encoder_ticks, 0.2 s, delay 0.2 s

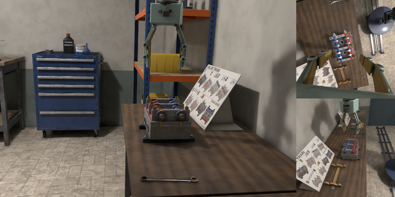R joints 75 37 101 1 42 126, 228 -752 306, 1 0 -100, 37 93 0, 123. Torso joints 224. Base. Camera -879 -543 427, 96 -13 -23, -12 -99 3
2906,2470,3194,2056,2526,3477,123,224,0,0,2048

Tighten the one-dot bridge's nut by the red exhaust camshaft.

2922,2479,3182,2048,2533,3407,150,224,0,0,2048
